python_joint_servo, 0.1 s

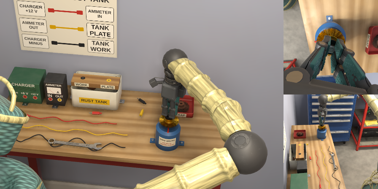R joints 143 58 44 105 -65 -84 -40, 683 -389 946, 1 1 -100, 97 -24 0, 13. Torso joints 433. Camera -654 -541 2111, 76 15 -63, 22 -98 3
arm.servo_j([2.488, 1.005, 0.770, 1.841, -1.131, -1.473, -0.702])
arm.gripper.move(0.013)
torso.move(0.433)

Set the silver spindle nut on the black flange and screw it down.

arm.servo_j([2.525, 0.982, 0.715, 1.841, -1.114, -1.451, -0.251])
arm.gripper.move(0.000)
